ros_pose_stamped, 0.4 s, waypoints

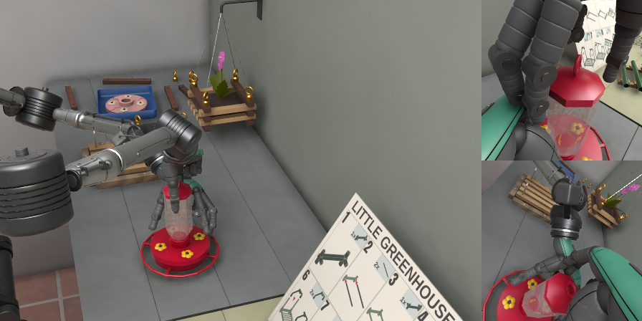R 489 -136 165, 0 -2 -100, 29 96 -1, 81, tips 14 0 125, 24 96 126, 7 96 126, -10 41 60, -22 40 54. L 497 -132 73, -30 -59 -75, -85 53 -7, 96, tips 15 13 123, 24 -106 124, 6 -106 125, -10 -40 66, -22 -39 60. Base. Camera 233 -1127 881, 31 79 -53, 93 -36 2
right_pose: {position: {x: 0.4888, y: -0.1355, z: 0.1651}, orientation: {x: 0.149, y: 0.989, z: -0.008, w: 0.002}}
right_gripper: {position: 0.0807}
right_thumb: {thumb_x: 0.0145, thumb_y: 0.0004, thumb_z: 0.1247}
right_index: {index_x: 0.0238, index_y: 0.0961, index_z: 0.1259}
right_middle: {middle_x: 0.0069, middle_y: 0.0961, middle_z: 0.1259}
right_ring: {ring_x: -0.0098, ring_y: 0.0410, ring_z: 0.0600}
right_little: {little_x: -0.0215, little_y: 0.0400, little_z: 0.0541}
left_pose: {position: {x: 0.4967, y: -0.1323, z: 0.0731}, orientation: {x: 0.444, y: -0.823, z: 0.201, w: 0.293}}
left_gripper: {position: 0.0960}
left_thumb: {thumb_x: 0.0154, thumb_y: 0.0125, thumb_z: 0.1227}
left_index: {index_x: 0.0235, index_y: -0.1059, index_z: 0.1241}
left_middle: {middle_x: 0.0061, middle_y: -0.1062, middle_z: 0.1251}
left_ring: {ring_x: -0.0096, ring_y: -0.0405, ring_z: 0.0656}
left_little: {little_x: -0.0216, little_y: -0.0395, little_z: 0.0597}
base: {forward: 0.0000, left: 0.0000, turn_left: 0.000}

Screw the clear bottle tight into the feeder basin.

right_pose: {position: {x: 0.4880, y: -0.1343, z: 0.2267}, orientation: {x: 0.149, y: 0.989, z: -0.008, w: 0.002}}
right_gripper: {position: 0.0960}
right_thumb: {thumb_x: 0.0154, thumb_y: -0.0127, thumb_z: 0.1226}
right_index: {index_x: 0.0240, index_y: 0.1056, index_z: 0.1239}
right_middle: {middle_x: 0.0066, middle_y: 0.1067, middle_z: 0.1257}
right_ring: {ring_x: -0.0098, ring_y: 0.0409, ring_z: 0.0627}
right_little: {little_x: -0.0213, little_y: 0.0390, little_z: 0.0594}
left_pose: {position: {x: 0.5318, y: -0.0818, z: 0.1049}, orientation: {x: 0.443, y: -0.823, z: 0.201, w: 0.293}}
left_thumb: {thumb_x: 0.0147, thumb_y: 0.0124, thumb_z: 0.1225}
left_index: {index_x: 0.0234, index_y: -0.1055, index_z: 0.1242}
left_middle: {middle_x: 0.0062, middle_y: -0.1064, middle_z: 0.1248}
left_ring: {ring_x: -0.0096, ring_y: -0.0399, ring_z: 0.0653}
left_little: {little_x: -0.0213, little_y: -0.0395, little_z: 0.0589}
base: {forward: 0.0002, left: 0.0001, turn_left: 0.000}
